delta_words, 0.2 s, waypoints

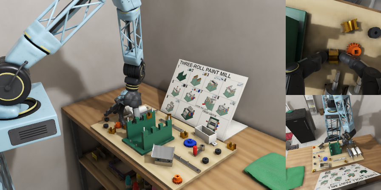R -114 678 1192, -19 98 -10, -73 -7 68, 26, tips 0 -26 176, 30 124 157, 0 23 178, -30 124 157. Base. Camera 720, -2 41 91, 100 6 0

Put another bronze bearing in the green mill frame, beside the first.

R down 1 tipaway 0 close 1t500500500i500500500m500501500r500500501 B500500500
